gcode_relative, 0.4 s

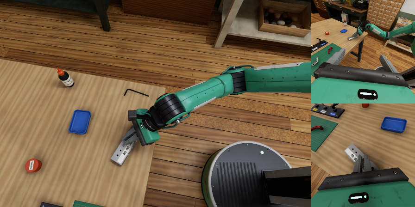R 722 -152 36, 67 30 -68, 40 -91 0, 7. L 484 273 288, 25 -89 -39, -97 -25 -4, 110. Camera 627 -7 701, -1 -39 -92, -100 0 1

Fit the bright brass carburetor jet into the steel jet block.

T1 G91 G1 X0.3 Y-0.5 Z4.8 A-0.1 B0.3 C0.0 S17.9
